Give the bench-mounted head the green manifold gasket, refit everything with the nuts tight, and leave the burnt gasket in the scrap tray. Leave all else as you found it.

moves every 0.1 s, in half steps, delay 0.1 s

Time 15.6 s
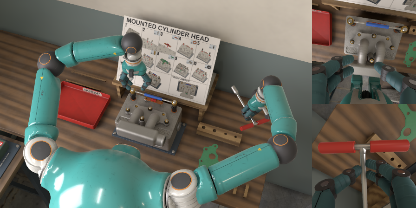C555 R592835473485598515406490469005t500488645i512510646m488509647e591766392 L475798481500600499596500473036t500527645i512474646m488474646e403759476

R485440498501552527500e505480474 L503490497500534500500e499464490
R481442497499552527500 L506482498500550500500e503464489
R479440498500550529500 L508478498500560500500e509480493
R472442497496548530500 L509476495500564500500e510480493
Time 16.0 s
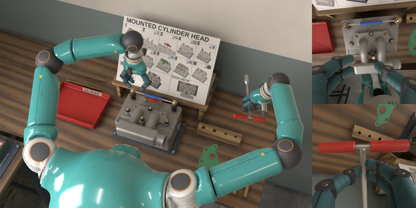C555 R587821473472593525405470506005t500488645i512510646m488509647e592762386 L476794480500600500582500442036t500527645i512474646m488474646e403752474

R468448497493546533500 L509478495500566500500e512478492
R462444498491546534500 L509474495500568500500e510478491
R456448498487544537500 L507476496500568500500e509474489
R449454498484540538500 L507476496500568500500e510480491
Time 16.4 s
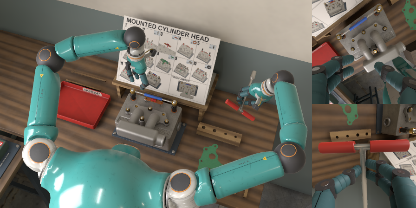C555 R579810473458586530423449539005t500488645i512510646m488509647e592760382 L478789479500600500544500410036t500527645i512474646m488474646e406747472

R443458497480536541500 L507474496500566500500e513488494
R437462497476532542500 L507476496500566500500e512480490
R433466498474530542500 L507478496500566500500e510480491
R425468498473524543500 L509474495500568500500e509478489
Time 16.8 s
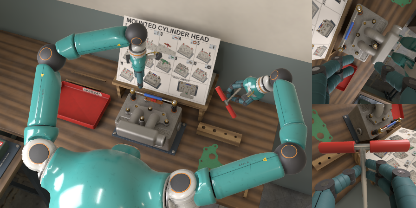C555 R565801472441575530454438564005t500488645i512510646m488509647e592758382 L480784479500600500496500400036t500527645i512474646m488474646e408743470

R422476497469518544500 L509478495500568500500e512480490
R418478498467512547500 L509474495500568500500e511482489
R418484498465508547500e500526529 L507476496500566500500e511478487
R416488498465504545500e500540531 L509478495500566500500e511480489
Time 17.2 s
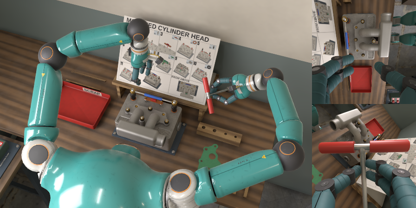C555 R547796472421557521482445581005t500488645i512510646m488509647e591761386 L482778478500600500448500414036t500527645i512474646m488474646e410739467

R414496497463502546500e503562534 L510482497500566500500
R415492499462496542500e499578542 L513482494500566500500
R416496498459488539500e490590555 L517484493500562500500
R417500500458486537500e481596559 L532488487500540500500
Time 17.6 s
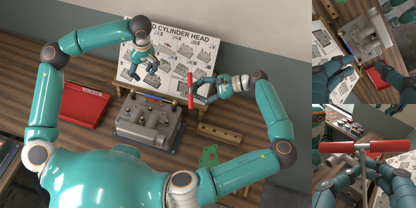C555 R528795471406533504492468594005t500488645i512510646m488509647e591777396 L484775477500600500414500449036t500527645i512474646m488474646e414738467

R417500500458486537500e474600557 L548488480500518500500
R418500498460486536500e466600551 L561492475
R425504498464486533500e462594544 L565500473
R450512499475490522500e468574526 L562504476
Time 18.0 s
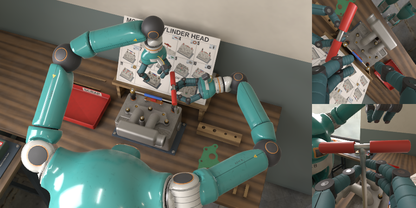C555 R510795471401506487486494599005t500488645i512510646m488509647e584798406 L497773472500600500410500456036t500527645i512474646m488474646e426737463

R473524499487496512500e478556510 L555512481
R491516498e490530501 L536522486
R498506499 L515534494
L502526499
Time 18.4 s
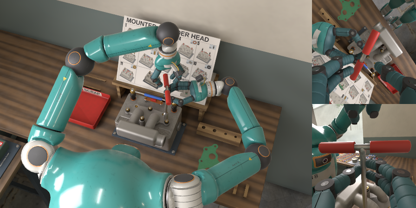C555 R507798470401500485485499599005t500488645i512510646m488509647e581806408 L505778469500600500410500455036t500527645i512474646m488474646e433739461

hold
R500500500
hold
hold
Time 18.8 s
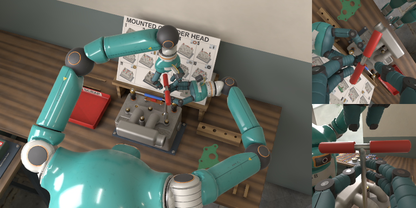C555 R507798471401501485485499599005t500488645i512510646m488509647e581806408 L505779469500600500410500455036t500527645i512474646m488474646e433740461

hold
R499514504500488500500e479514522 L501536502
R500526508500480500500e462524542 L502568501
R498522509498484501500e471520531 L501568504
R499508502e489508511 L501546502
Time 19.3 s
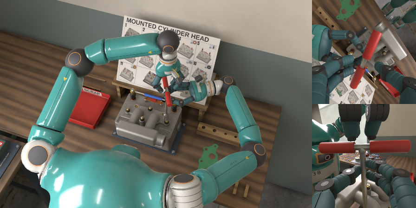C555 R507802472403500476476499597005t500488645i512510646m488509647e576809413 L505788469500600500410500456036t500527645i512474646m488474646e432745465

R499508498e496508499 L501530498
R501512498e493514498 L501520496
R500514500e493518498 L500516500
R501512502e493516498 L499512502
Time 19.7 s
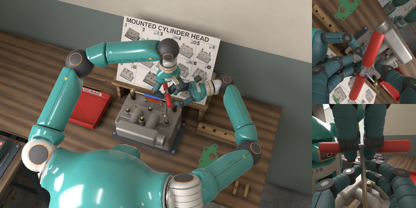C555 R507804471403500474474500597005t500488645i512510646m488509647e575812413 L505794469500600500410500455036t500527645i512474646m488474646e431747466

R501508502e493514498 L499510502
R500508500e493514498 L500508500
R499508498e493516498 L500508500
R500506500e493514498 L502506499
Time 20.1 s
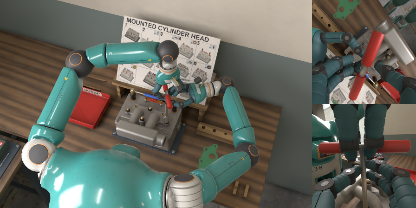C555 R507806472403500474474500597005t500488645i512510646m488509647e573815413 L505796469500600500410500456036t500527645i512474646m488474646e431748467

hold
R501506502 L500502500
hold
R500506500
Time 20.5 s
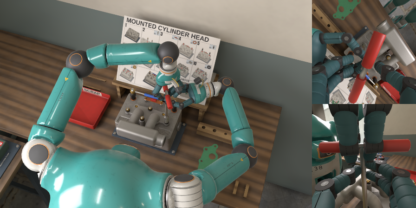C555 R507806472403500474474499597005t500488645i512510646m488509647e572816413 L505797469500600500410500455036t500527645i512474646m488474646e431748467

R500504500 L500496500
R500496500 L500488500
R500486500e498502501 L500478500
R500476500e496502501 L500474500
R500472500e497500503 L500474500
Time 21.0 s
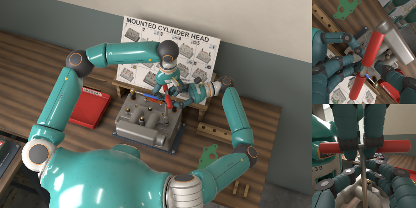C555 R507805472403500474474500597005t500488645i512510646m488509647e572816414 L505794469500600500410500455036t500527645i512474646m488474646e431747466

R500472500e497500503 L499474498
R500476500e497500503 L499478498
R500484500e498500501 L500486500
Re498500501
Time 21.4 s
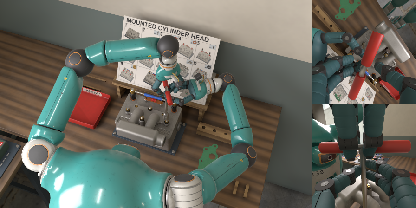C555 R507799471403500474474500597005t500488645i512510646m488509647e571816414 L505789469500600500410500455036t500527645i512474646m488474646e432745465

hold
R500498500500502500500
hold
hold
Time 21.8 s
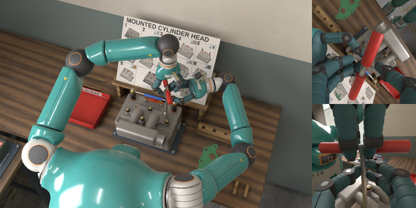C555 R506799471403500475475500597005t500488645i512510646m488509647e572816414 L505789469500600500410500456036t500527645i512474646m488474646e432745465

R505514503500498500500 L503500503
R507528504 L506502507
R503522503500498500500 L505514505
R501508502 L502528501
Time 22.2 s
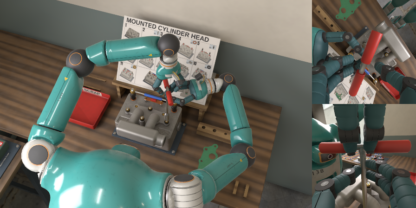C555 R508803472403500474474500597005t500488645i512510646m488509647e571817414 L506789470500600500410500455036t500527645i512474646m488474646e433745465

R500508500 L500530500
R500514500 L498522501
R500514500 L500514500
R500510500 L500510500
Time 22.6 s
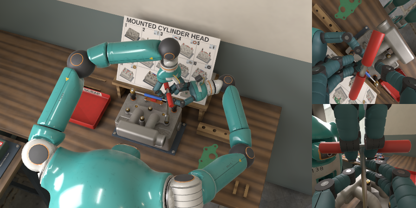C555 R507805472404500474474500596005t500488645i512510646m488509647e570818414 L506795470500600500410500455036t500527645i512474646m488474646e432748466

R500508500 L500510500
R500508500 L500510500
R500508500 L500508500
R500506500 L500506500
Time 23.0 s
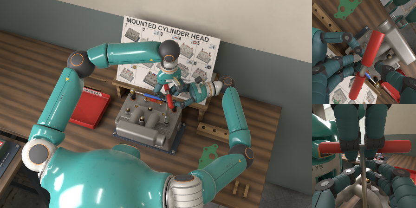C555 R508807472404501474474500596005t500488645i512510646m488509647e570819414 L506797470500600500410500455036t500527645i512474646m488474646e432749466

hold
hold
hold
R499500496t500508497i500495498m500494498
R496500493t500499500i500499500m500499500 L499500498
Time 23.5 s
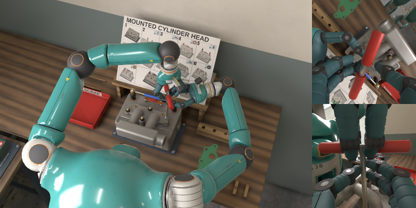C555 R507808472404501474474500596005t500488645i512510646m488509647e570819414 L506797470500600500410500455036t500527645i512474646m488474646e432749466

Rt500498500i500501500m500501500 L495500497
Rt500498500i500503500m500503500 L493500496500492500500
Rt500497500i500504500m500504500 L497500497500450500500
Rt500494500i500507500m500509500 L502500501500406500500
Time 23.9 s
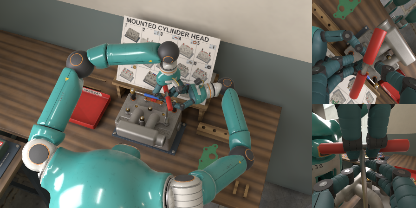C555 R507807471403501474474499597009t500485646i512512646m488511647e570820413 L505797469500600500414500450036t500527645i512474646m488474646e431748467

Rt500495500 L505500505500384500500
Ri500505501m500505500 L504500505500378500500e501478489
L502500506502378499500
L500500506502380499500
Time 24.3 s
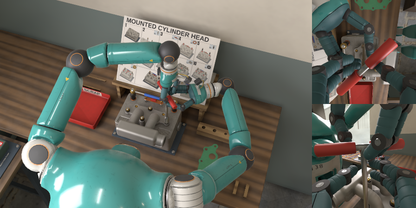C555 R507808471404500474474500596021t500480646i512518647m488519647e570820413 L506798470500600500481500402037t500528646i512474646m488474646e432744465

Ri500501500 L499498504499380498500t500499500
L497500505499380498500
L497500505502380499500e496476487
L495500504500378500500
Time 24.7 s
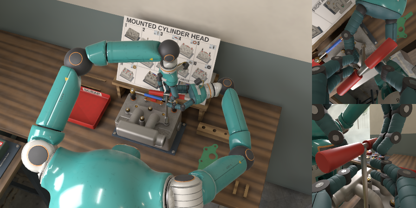C555 R507808471404501474474500596022t500480646i512519647m488519647e570820413 L506798471500600500565500424036t500527646i512474646m488474646e431740463

L494498502500378500500
L492502502500380500500e498472484
R500500500 L494498502502380499500
L496498499500378500500
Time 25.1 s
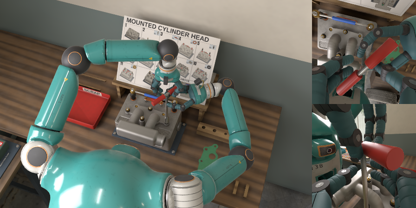C555 R507808471404500474474500596022t500480646i512519647m488519647e570820413 L504798472500600500600500503036t500527646i512474646m488474647e430734459

L495500495500378500500
L495500497500396500500
L500496500500478500500
L502494501500568500500
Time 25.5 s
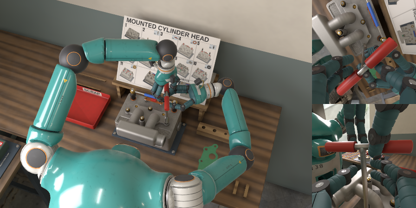C555 R507807471404501474474500596022t500480646i512519647m488519647e570820413 L503797472500600500570500571036t500527646i512474646m488474647e430731457

L505482503500612500500e501514510
L505468503500620500500
L508468498500622500500
L506480498500622500500
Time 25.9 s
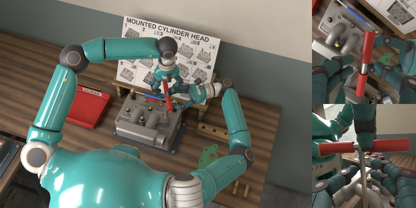C555 R507808471404501474474500596022t500480646i512519647m488519647e570820413 L504792472500600500600500500036t500527646i512474646m488474646e431735459

L506490498500620500500
L506498498500620500500e505518509
L505500495501622502500
L502500493501622502500
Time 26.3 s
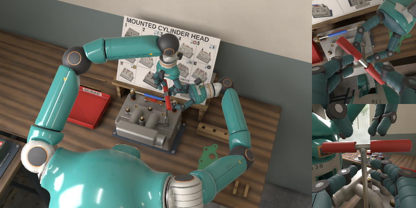C555 R507807471404501474474500596022t500480646i512519647m488519647e570819413 L506791472500600500562500421036t500527646i512474646m488474646e432739461

L502500493500620500500
L501500496500622500500
R500500500 L498500494500622500500e500514508
L498502494499622502500
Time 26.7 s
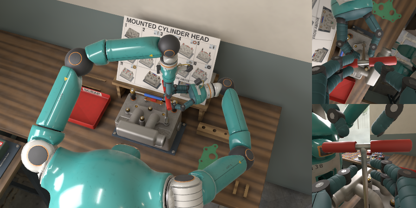C555 R507808471404501474474500596022t500480646i512519647m488519647e570819413 L506791470500600500477500403036t500527646i512474646m488474646e432743464

L496500495501620502500
L495506497500612500500
L496526499500572500500
L498544501500518500500
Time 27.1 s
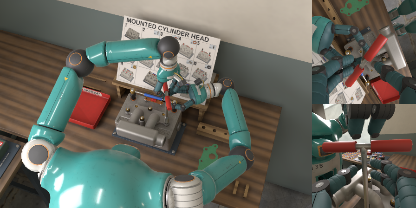C555 R507808471404501474474500596022t500480646i512519647m488519647e570819413 L505792469501600500413501451036t500527646i512474646m488474646e431748466

L502534501500454500500
L505512503500404500500e502486493
L505502503500384500500e503478489
L504500505499380498500
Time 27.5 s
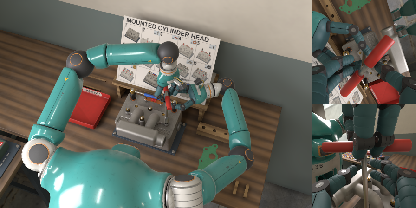C555 R507808471404501474474500596022t500480646i512519647m488519647e570819413 L506797470500600500440500420036t500527646i512474646m488473647e431747466

L502500506499378498500
L500498506500380500500
L498498507500380500500e499478490
L497500505500378500500
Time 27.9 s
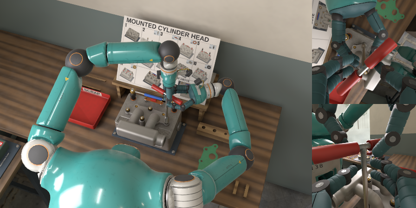C555 R507808471404501474474500596022t500480646i512519647m488519647e570820413 L506798471500600500525500403036t500527646i512474646m488473647e431743464

L497500505502380499500
L497500503502378499500t500501500
L494500502499380498500e494474487
L494500502499380498500m500501500
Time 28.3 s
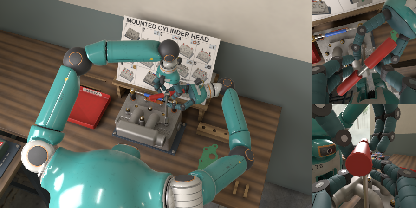C555 R507808471404501474474500596022t500480646i512519647m488519647e570819413 L505798472500600500592500460037t500527646i512474646m488473647e431738462

L494498502500380500500
L494502500500378500500
L493500498500378500500t500499499e500468479
L495500495500386500500
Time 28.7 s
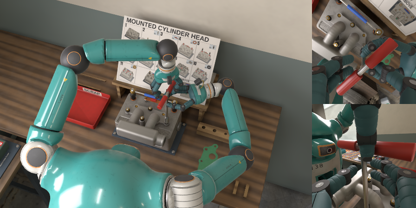C555 R507808471404500474474500596022t500480646i512519647m488519647e570819413 L504798472500600500589500546037t500528646i512474646m488474647e430733458

L497498497500428500500
L499498498500474500500t500499500
hold
hold
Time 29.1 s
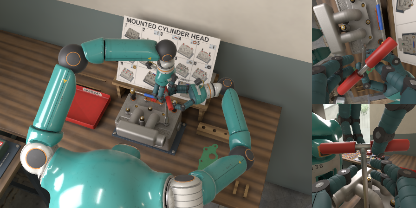C555 R507808471404501474474500596022t500480646i512519647m488519647e570820413 L503797471500600500561500579036t500528645i512474646m488474647e430730456

L502498501500552500500
L505494503500600500500
L505482505500620500500
L505468503500622500500
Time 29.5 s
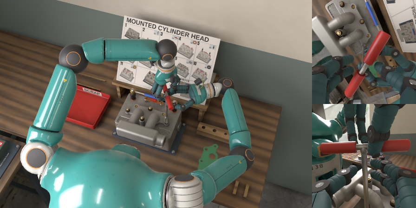C555 R507808471404501474474500596022t500480646i512519647m488519647e570820413 L504796472500600500590500543036t500527645i512474646m488474647e430734459

L504470499501620502500
L506480498501620502500e507512504
L508490498500620500500e506514507
L506496498500622500500e505518509
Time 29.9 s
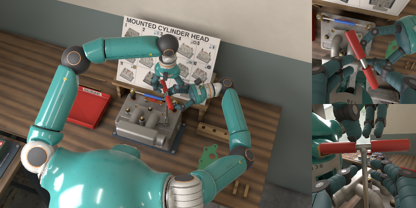C555 R507808471404501474474500596022t500480646i512519647m488519647e570820413 L505791472500600500590500456036t500527645i512474646m488474647e431737461

L503500495500620500500
L502500493500620500500
L500504494501620502500
L500500494501622502500
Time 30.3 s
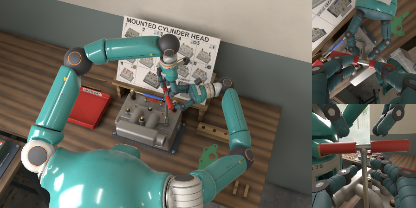C555 R507808471404501474474500596022t500480646i512519647m488519647e570820413 L506791471500600500522500402036t500527645i512474646m488474647e432742463

L500500494498620501500e502512506
L498500494498620501500
L497500497500620500500
L495504497500614500500
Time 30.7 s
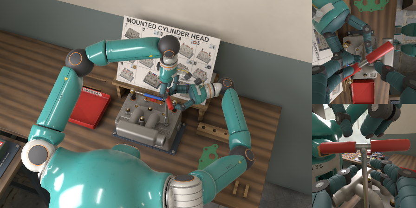C555 R507808471404501474474500596022t500480646i512519647m488519647e570819413 L505791469500600500437500422036t500527645i512474646m488474647e432745465

L498526499500572500500
L500546500500518500500
L502536501500454500500
L503512503500406500500
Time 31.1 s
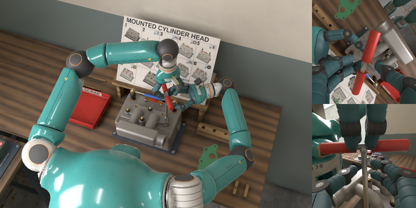C555 R507808471404501474474500596022t500480646i512519647m488519647e570820413 L505797469500600500413500450036t500527645i512474646m488474647e431750467

L503500503500384500500
L504500505500378500500e501476489
L502500506500378500500
L500500506500378500500
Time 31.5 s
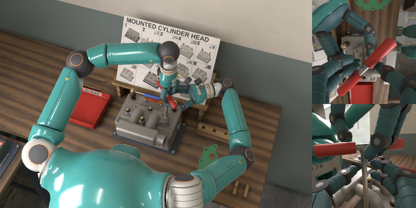C555 R507808471404501474474500596022t500480646i512519647m488519647e570820413 L506798470500600500481500402036t500527645i512474646m488474647e432746465

L500498506502380499500
L498500507502378499500
L495500504499378498500t500500501
L495500504499378498500m500499500e495476489
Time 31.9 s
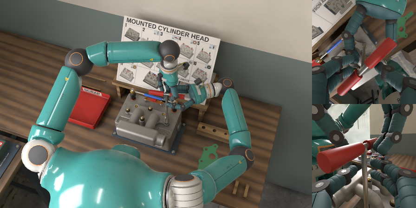C555 R507808471404501474474499596022t500480646i512519647m488519647e570820413 L505798472500600500565500424036t500527645i512474646m488474647e431742464

L495500504500378500500
L494498502500380500500
L494500500500380500500
L495500497500378500500m500501500e499470482
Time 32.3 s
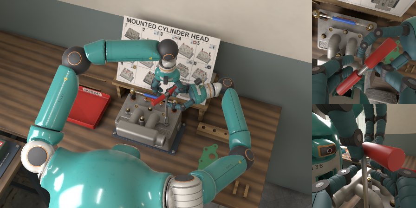C555 R507808471404501474474500596022t500480646i512519647m488519647e570820413 L504797472500600500600500503037t500528646i512474646m488473647e430737461

L495500497500380500500t500500499
L495500497500396500500
L499498498500478500500
L502494501500568500500m500501500
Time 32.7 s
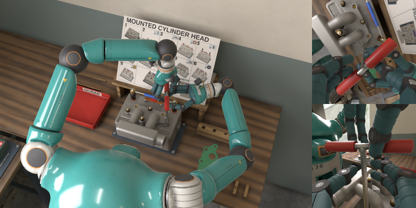C555 R507808471404501474474500596022t500480646i512519647m488519647e570820413 L503797471500600500570500571037t500528645i512474646m488473647e430733458

L505480503500612500500
L507468502500620500500
L506470500500620500500e507508502
L506480498501622502500
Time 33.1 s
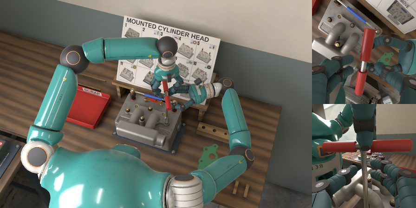C555 R507808471404501474474500596022t500480646i512519647m488519647e570820413 L504793472500600500600500500036t500528645i512474646m488474647e430736460

L506490498500622500500
L506498498500622500500
L503500497500620500500
L502500493500620500500
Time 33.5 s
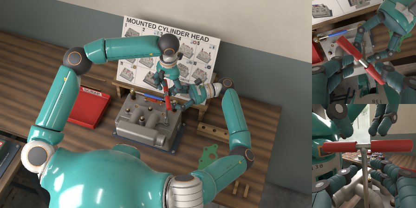C555 R507808471404501474474500596022t500480646i512519647m488519647e570820413 L506791472500600500562500421036t500528645i512474646m488474647e432741463

L502500493500622500500
L500500494501620502500e502514506
L498500494501620502500
L496500495500620500500
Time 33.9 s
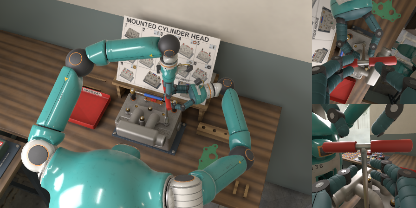C555 R507808471404501474474500596022t500480646i512519647m488519647e570820413 L506791470500600500477500403036t500528645i512474646m488474647e432744464

L497500497500622500500
L495500497500612500500
L497500497500572500500e501506504
hold
